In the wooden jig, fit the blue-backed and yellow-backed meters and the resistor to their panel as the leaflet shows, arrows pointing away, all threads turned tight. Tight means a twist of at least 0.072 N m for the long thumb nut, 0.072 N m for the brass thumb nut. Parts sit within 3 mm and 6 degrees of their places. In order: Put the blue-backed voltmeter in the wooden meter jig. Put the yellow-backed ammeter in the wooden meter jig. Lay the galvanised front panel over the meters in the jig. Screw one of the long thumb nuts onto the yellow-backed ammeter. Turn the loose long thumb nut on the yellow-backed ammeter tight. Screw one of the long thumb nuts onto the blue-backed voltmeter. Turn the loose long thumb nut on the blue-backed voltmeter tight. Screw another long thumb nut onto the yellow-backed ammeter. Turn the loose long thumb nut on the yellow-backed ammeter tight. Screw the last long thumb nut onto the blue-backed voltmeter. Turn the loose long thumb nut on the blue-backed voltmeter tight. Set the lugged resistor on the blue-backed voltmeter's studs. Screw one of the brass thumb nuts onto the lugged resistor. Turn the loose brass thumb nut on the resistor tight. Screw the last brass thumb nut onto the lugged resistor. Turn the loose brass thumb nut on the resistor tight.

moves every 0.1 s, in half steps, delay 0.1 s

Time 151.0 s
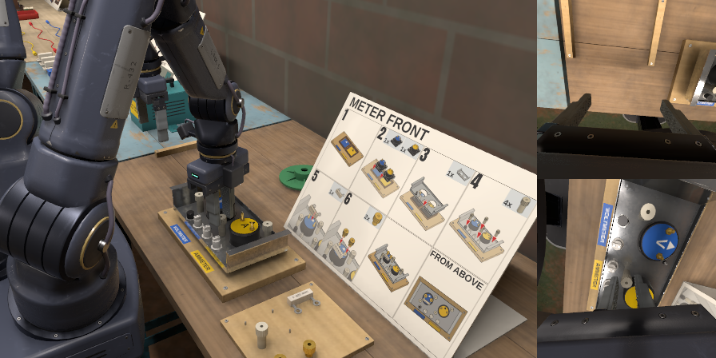C530 R478637448500600500554500584025e464517401 L436619510500600500553500415110e375513493

R498498499500388500500
R501500498500388500500
R501500498499388502500
R498498499499388502500e525510485
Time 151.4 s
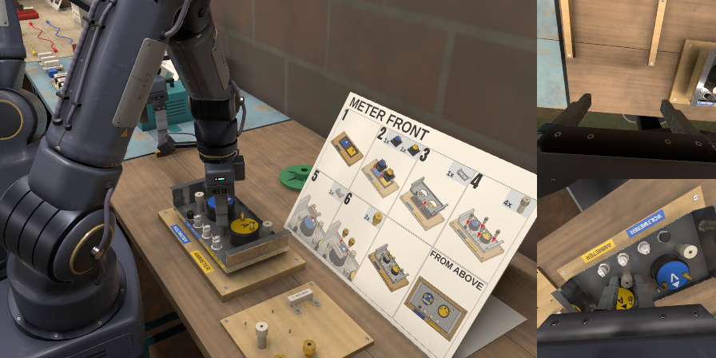C530 R478637448500600500477500597025e471519397 L436619510500600500553500415110e375513493

R498498499502392501475
R498500499502426501500
R499500497500468500500
R498500499500490500500
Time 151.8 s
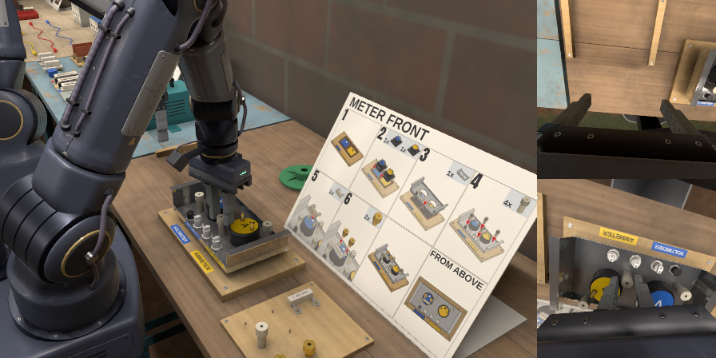C530 R478637448500600500420500560025e476521395 L436619510500600500553500415110e375513493

R498498499
hold
hold
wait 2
R499498497500546500500
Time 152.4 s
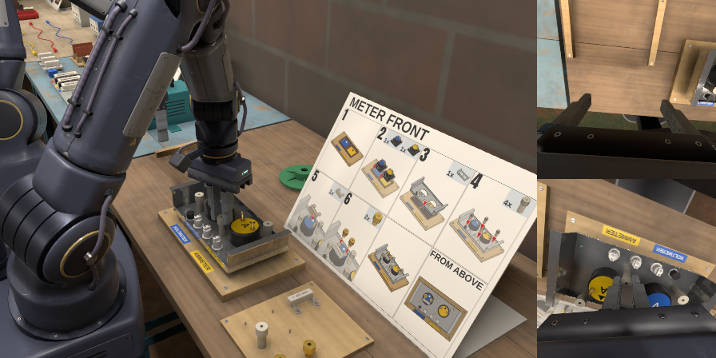C530 R478637448500600500417500556016e476521395 L436619510500600500553500415110e375513493

R499500497500592500500
R499500497499614497500
R499500497499616497500
R499500497498618499500e465488522
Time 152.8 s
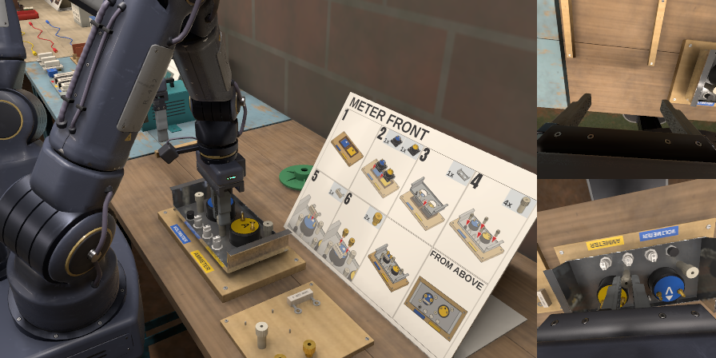C530 R478637448500600500465500594016e473520396 L436619510500600500553500415110e375513493

R499500497498614499500
R499500497498614499500
R499500497498612499500
R499500497500614500500
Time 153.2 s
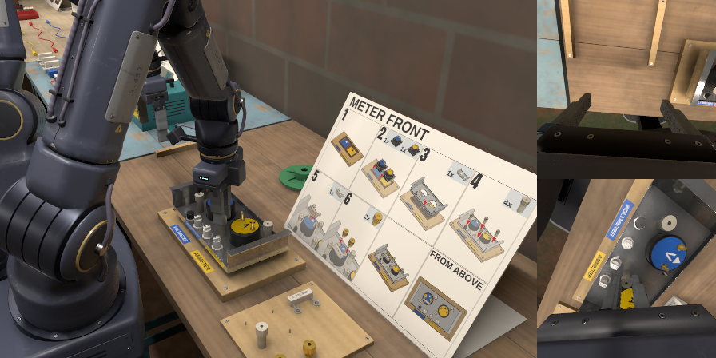C530 R478637448500600500545500589016e467517400 L436619510500600500553500415110e375513493

R499500497500616500500e461492524
R499500497498616499500
R499500497498614499500
R499500497498616499500
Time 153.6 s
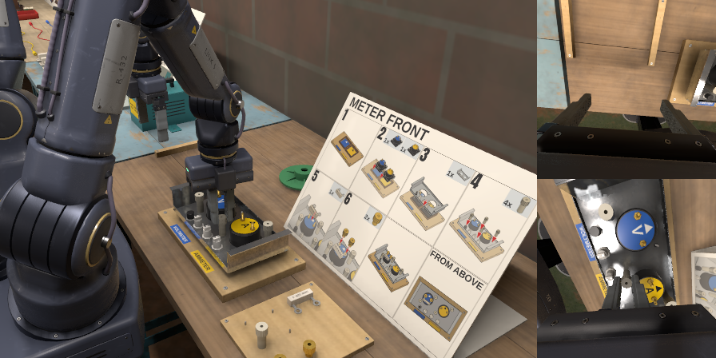C530 R478637448500600500596500527016e459516405 L436619510500600500553500415110e375513493

R499500497498614499500
R499500497498616499500
R499500497501614498500
R499500497499616497500e452504530
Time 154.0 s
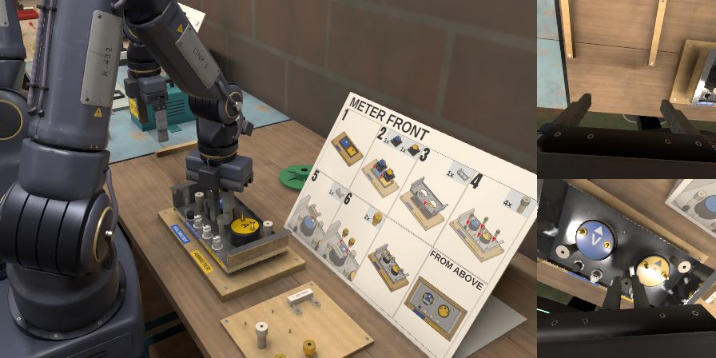C530 R478637448499600500586500449016e452515409 L436619510500600500553500415110e375513493

R499500497498616499500
R499500497498614499500
R499500497498616499500
R499500497499614497500e448514537
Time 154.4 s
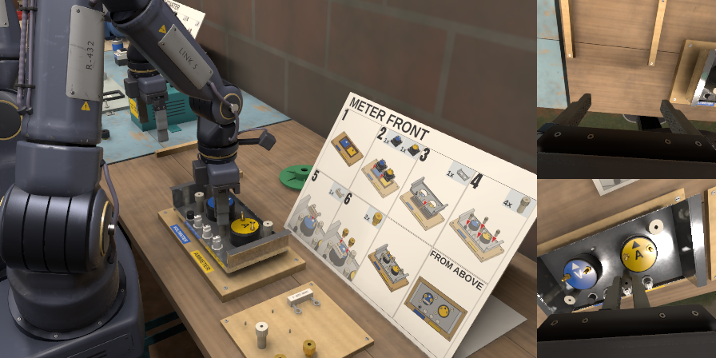C530 R478637448500600500520500402016e443516415 L436619510500600500553500415110e375513493

R499500497499614497500
R499500497498614499500
R499500497498614499500
R499500497498614499500
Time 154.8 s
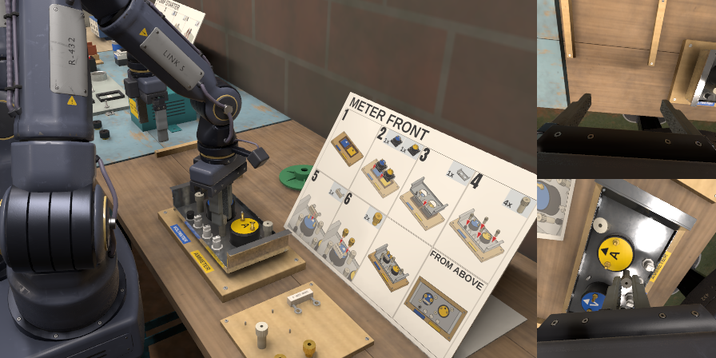C530 R478637448500600500442500419016e433520422 L436619510500600500553500415110e375513493

R499500497498614499500e447532541
R499500497498614499500
R498500499498606499510
R498500499500556500509
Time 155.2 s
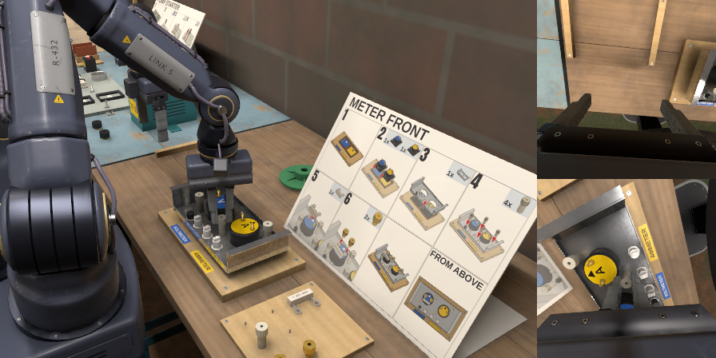C530 R478637448500600500401500487016e423526430 L436619510500600500553500415110e375513493

R499500497501498498500
R499500497500444500500
R499500497500408500500e533474474
R499498497500390500500
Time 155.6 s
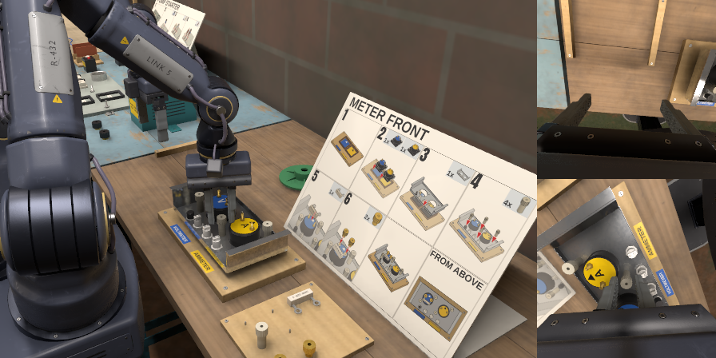C530 R478637448500600500402500478025e422526431 L436619510500600500553500415110e375513493

R499498497500386500500
R499498497500384500500
R501498498500386500500
R499498497500388500500
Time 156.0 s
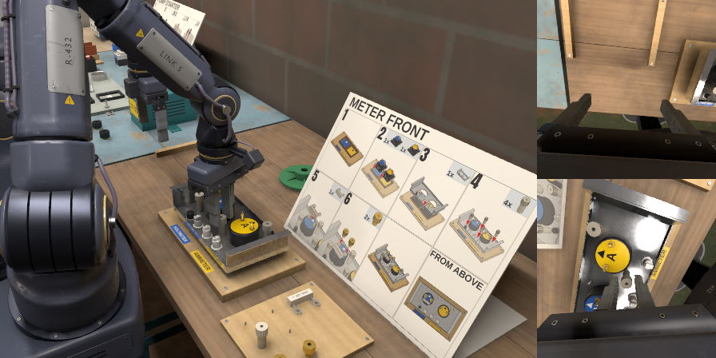C530 R478637448500600500449500414025e431520424 L436619510500600500553500415110e375513493

R498498499502388501500
R499498497502390501500e542488471
R499498497500386500500
R499500497498386499500
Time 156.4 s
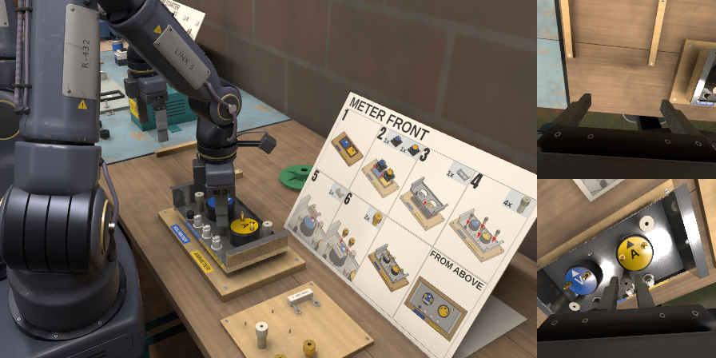C530 R478637448500600500525500403025e441517416 L436619510500600500553500415110e375513493

R498500499500386500500
R498500499500390500500
R499498497500386500500
R499498497500390500500
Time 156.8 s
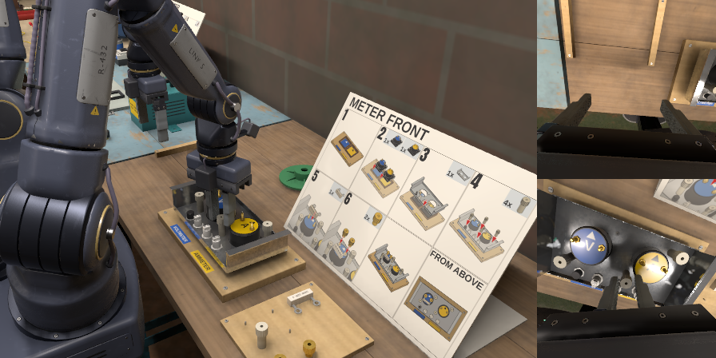C530 R478637448500600500587500451025e450515411 L436619510500600500553500415110e375513493

R499498497499386502500
R498498499500388500500
R500500500500388500500e531504483
R499500497500388500500
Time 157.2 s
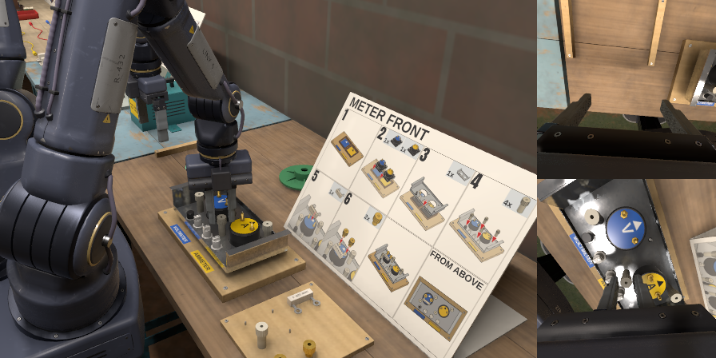C530 R478637448500600500596500529025e458516405 L436619510500600500553500415110e375513493

R499498497500388500500
R499498497500388500500
R498500499500390500500
R500500500500386500500
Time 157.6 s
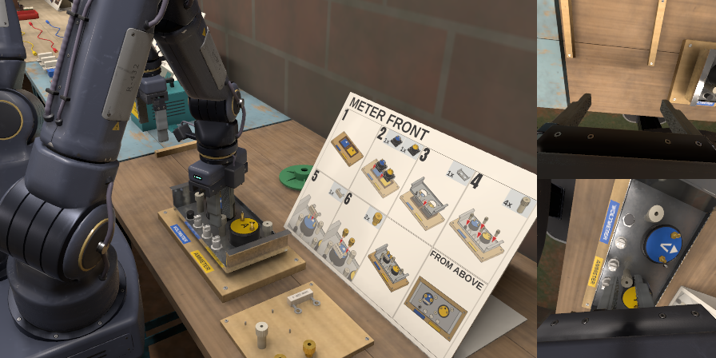C530 R478637448500600500545500589025e465517401 L436619510500600500553500415110e375513493

R498498499500388500500
R498498499500388500500e526508487
R498500499500390500500
R499500497500388500500
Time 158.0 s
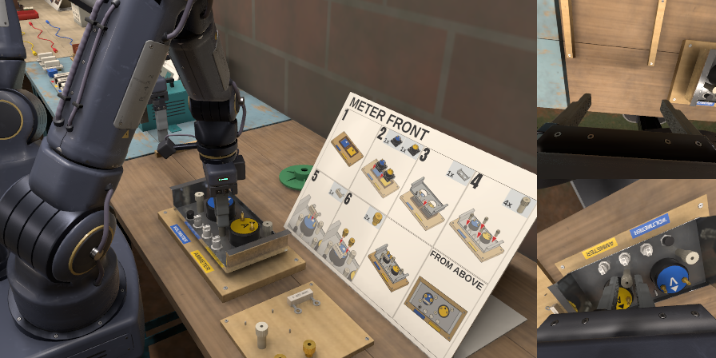C530 R478637448500600500467500594025e471519397 L436619510500600500553500415110e375513493

R499500497500396500475
R499498497500426500500
R498498499500466500500
hold
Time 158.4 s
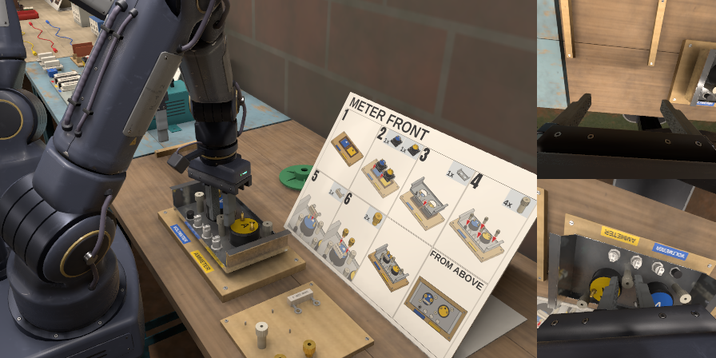C530 R478637448500600500418500558022e476521395 L436619510500600500553500415110e375513493

hold
hold
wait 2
R501500498500546500500
R501500498500592500500e474490516
